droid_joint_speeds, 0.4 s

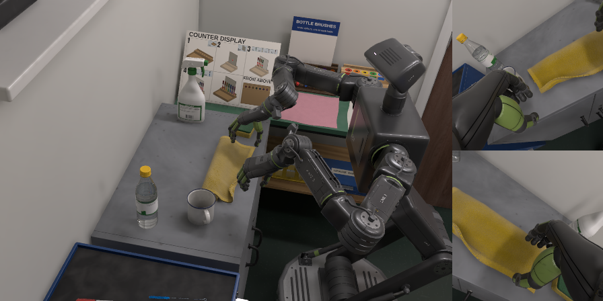R joints 88 31 -76 120 -127 99 -88, 467 -59 89, 7 10 -99, 99 -14 6, 66, tips 15 6 124, 21 87 125, 4 87 126, -12 88 122, -28 90 109. L joints 103 63 -85 126 78 -73 59, 438 188 122, -3 -13 -99, -99 16 0, 30, tips 15 -24 124, 21 -69 125, 4 -70 125, -13 -70 122, -27 -72 109. Torso joints 364. Camera 558 1366 1171, -2 -78 -62, -100 -3 6

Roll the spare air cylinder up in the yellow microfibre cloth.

[0.02, -0.44, -0.11, -0.80, -0.10, -0.33, -0.36, 0.31, 0.000, 0.000, 0.000, 0.000, 0.000, 0.000, 0.000, 0.000, 0.000, 0.000, 0.000, 0.000, 0.000, 0.000, 0.000, 0.28, 0.30, 0.10, -0.16, 0.52, -0.31, -0.44, 0.69, 0.000, 0.000, 0.000, 0.000, 0.000, 0.000, 0.000, 0.000, 0.000, 0.000, 0.000, 0.000, 0.000, 0.000, 0.000, 0.001]
